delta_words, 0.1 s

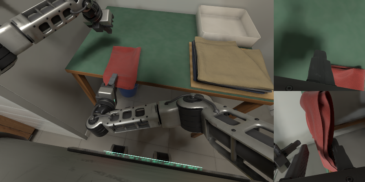R -94 426 316, 14 18 97, -4 98 -17, 41. L -133 346 556, 22 83 51, 97 -14 -20, 0. Base. Head 9 58. Camera 1213, 0 85 53, 100 0 0

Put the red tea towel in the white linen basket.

R left 1 up 1 near 1 close 4 L open 3 B500500500
